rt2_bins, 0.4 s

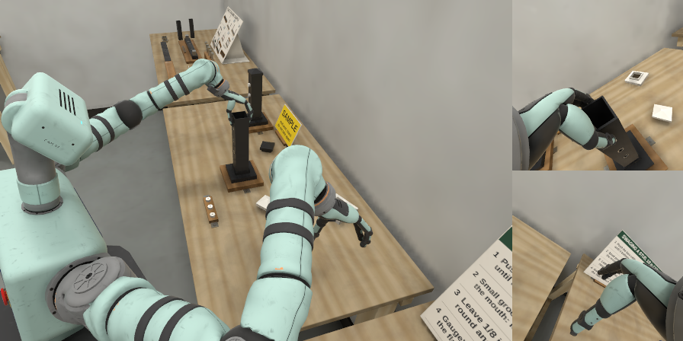R 492 -384 333, 0 0 -100, 77 -64 0, 81, tips 13 -10 103, 18 89 104, 3 90 105. L 700 217 252, -13 -29 -95, -93 37 2, 44, tips 12 -11 105, 18 -68 105, 3 -68 105. Base. Camera 85 -630 850, 50 61 -61, 78 -63 1

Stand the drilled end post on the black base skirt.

0 128 128 128 128 128 128 0 128 128 128 128 128 128 128 128 128 127 128 125 127 127 128 163 128 128 128 128 128 128 128 128 128 128 128 128
